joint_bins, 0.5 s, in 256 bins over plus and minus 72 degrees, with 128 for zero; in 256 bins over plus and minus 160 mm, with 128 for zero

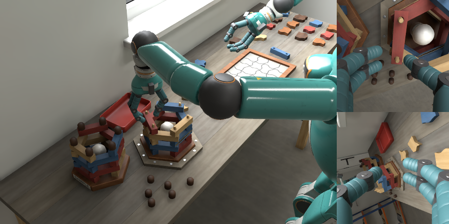R joints 95 88 -103 124 34 -5 -123, 489 -166 197, 56 66 -51, -33 -39 -86, 28, tips 0 -23 146, 12 22 147, -12 22 147. L joints 94 62 -81 75 -81 85 -97, 559 293 172, 0 1 -100, -64 -77 0, 29, tips 0 23 146, 12 -22 147, -12 -22 147. Torso joints 477. Base. Camera 81 1032 924, 37 -67 -65, -88 -48 0

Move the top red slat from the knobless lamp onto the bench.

128 128 128 128 128 128 128 56 128 128 128 128 128 128 128 128 128 128 124 128 124 128 128 128 59 128 128 128 128 128 128 128 128 128 128 128 128 128
